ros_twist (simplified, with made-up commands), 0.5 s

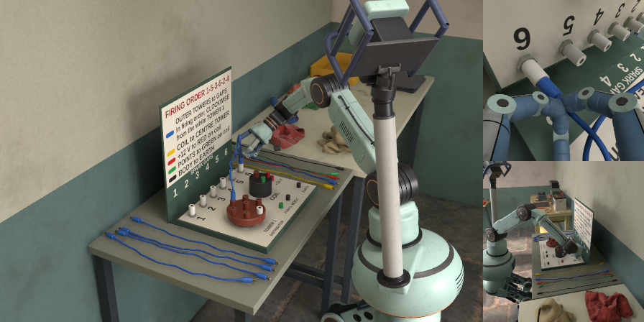R 578 -205 104, 46 63 -63, 31 55 78, 0, tips 0 -7 130, 9 1 134, -9 1 134. Base. Camera -289 1432 1048, 41 -78 -47, -88 -47 0

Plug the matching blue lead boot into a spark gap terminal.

twist: {linear: {x: 0.000, y: -0.002, z: 0.002}, angular: {x: 0.00, y: 0.00, z: 0.00}}
gripper: {position: 0.021}
thumb: {thumb_x: 0.000, thumb_y: -0.026, thumb_z: 0.008}
index: {index_x: 0.032, index_y: 0.020, index_z: 0.014}
middle: {middle_x: -0.034, middle_y: 0.020, middle_z: 0.013}
cmd_vel: {linear: {x: 0.000, y: 0.000}, angular: {z: 0.000}}
